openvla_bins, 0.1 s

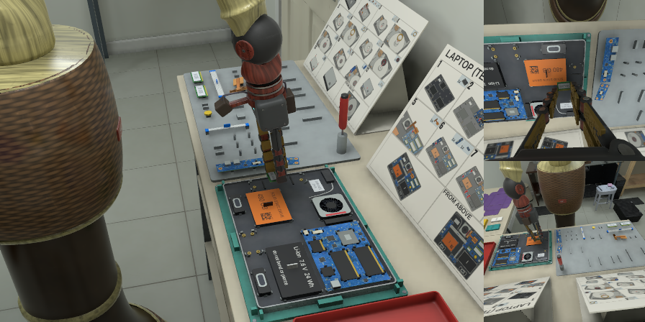R 71 13 1057, 16 77 62, -20 -59 79, 28. Camera 1539, -5 -83 -56

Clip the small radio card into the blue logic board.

136 140 111 128 128 128 49
